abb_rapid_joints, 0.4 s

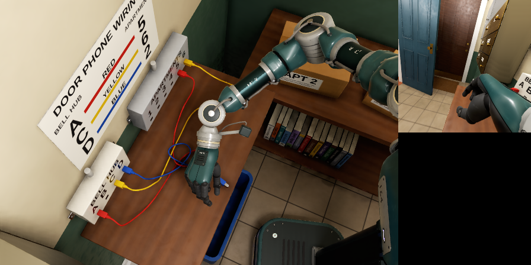R joints 38 52 -68 94 -51 45 119, 418 -58 123, -28 49 -83, 41 84 36, 14, tips 15 26 124, 15 67 125, 7 44 74, -9 41 66, -22 39 59. Torso joints 903. Base. Camera 413 198 1112, 6 -40 -91, -99 -13 -1
MoveAbsJ [37.9,52.4,-67.9,93.7,-51.4,45.1,119.0], vmax, fine, tool0;
g_MoveTo 14.1;
Set_thumb [14.7,26.5,124.3];
Set_index [15.0,67.5,125.2];
Set_middle [6.6,43.6,74.4];
Set_ring [-9.5,40.6,65.6];
Set_little [-21.7,38.8,59.4];
Set_torso [903.2];
Set_base [0.0,0.0,0.0];

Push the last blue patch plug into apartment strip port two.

MoveAbsJ [41.9,51.2,-74.4,80.5,-52.7,55.7,129.5], vmax, fine, tool0;
g_MoveTo 13.9;
Set_thumb [14.8,26.7,124.2];
Set_index [14.6,66.5,125.3];
Set_middle [6.5,43.5,74.1];
Set_ring [-9.5,40.2,64.9];
Set_little [-21.5,39.0,59.2];
